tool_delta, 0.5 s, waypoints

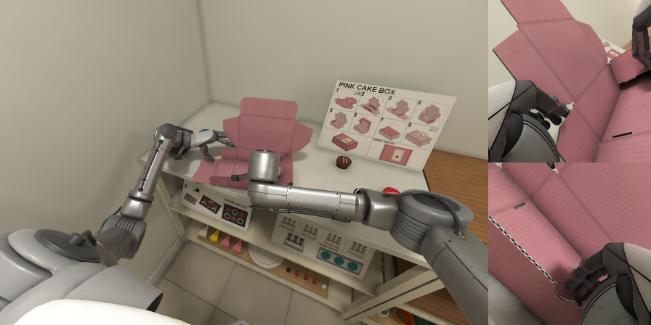R 91 539 445, 21 98 -3, 14 0 99, 71, tips 11 7 134, 25 94 136, 7 95 135, -11 96 131. L -93 528 619, 50 85 15, -79 52 -31, 98, tips 10 2 134, 25 -113 135, 7 -112 135, -12 -113 131. Base. Head 25 43. Camera 1434, 0 69 73, 100 0 0

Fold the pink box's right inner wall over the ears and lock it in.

R500501501500500500499t500500500i500500500m500500500r500500500 L500502509503501500504t500503500i500501500r500500500 B500500500 E499500
